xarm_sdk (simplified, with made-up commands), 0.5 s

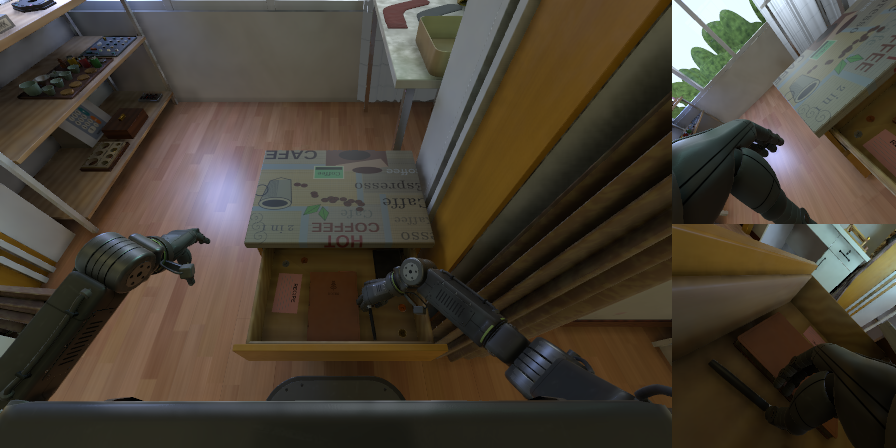R 378 -103 430, 0 1 -100, -10 99 1, 20, tips 13 23 104, 20 56 105, 5 55 105, -8 34 56, -18 33 50. L 400 301 673, 0 0 -100, -100 0 0, 81, tips 13 11 103, 18 -89 104, 3 -89 105, -10 -90 102, -24 -88 85. Base. Head 0 54. Camera 125 0 1193, 58 0 -81, 0 -100 0
right.set_servo_cartesian([378.1, -103.2, 430.4, 179.6, -0.2, -174.2])
right.set_gripper_position(207)
right.move_thumb(12.9, 23.3, 104.4)
right.move_index(20.0, 55.6, 105.2)
right.move_middle(5.0, 55.5, 104.8)
right.move_ring(-8.2, 33.8, 55.5)
right.move_little(-18.0, 33.2, 50.1)
left.set_servo_cartesian([400.0, 301.1, 673.0, 180.0, 0.0, -89.8])
left.set_gripper_position(850)
left.move_thumb(12.5, 10.7, 103.1)
left.move_index(18.1, -89.0, 104.3)
left.move_middle(3.2, -89.5, 105.2)
left.move_ring(-10.3, -90.1, 102.0)
left.move_little(-24.0, -88.3, 85.4)
base.move(0.0, 0.0, 0.0)
head.move(-0.1, 54.4)

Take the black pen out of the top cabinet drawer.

right.set_servo_cartesian([378.9, -104.6, 395.1, 179.8, -0.1, -174.4])
right.set_gripper_position(210)
right.move_thumb(12.8, 23.9, 104.2)
right.move_index(20.3, 55.8, 104.9)
right.move_middle(5.0, 55.6, 104.8)
right.move_ring(-8.2, 33.8, 55.0)
right.move_little(-17.9, 33.2, 50.1)
left.set_servo_cartesian([399.7, 301.3, 673.1, 180.0, 0.1, -89.8])
left.move_thumb(12.6, 10.6, 103.1)
left.move_index(18.0, -89.2, 104.3)
left.move_middle(3.1, -89.7, 105.1)
left.move_ring(-10.3, -90.3, 101.9)
left.move_little(-23.9, -88.6, 85.9)
base.move(-0.1, -0.1, 0.0)
head.move(-0.2, 54.4)
